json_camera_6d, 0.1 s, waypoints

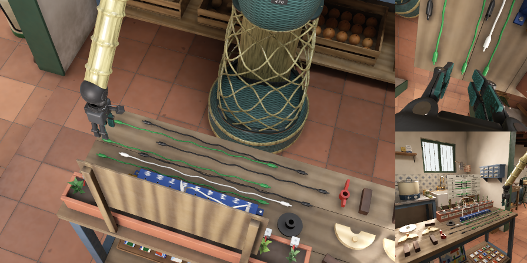R -336 -12 1684, -3 52 86, -31 81 -50, 44. Base. Camera 2308, 0 -52 -85
{"arm": {"position": [-0.336, -0.012, 1.684], "rotation": [0.950, 0.281, -0.135, -0.310, 0.810, -0.498], "gripper": 0.044}, "base": [0.000, 0.000, 0.000]}

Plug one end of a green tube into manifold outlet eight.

{"arm": {"position": [-0.332, -0.005, 1.688], "rotation": [0.948, 0.286, -0.140, -0.317, 0.809, -0.495], "gripper": 0.020}, "base": [0.000, 0.000, 0.000]}
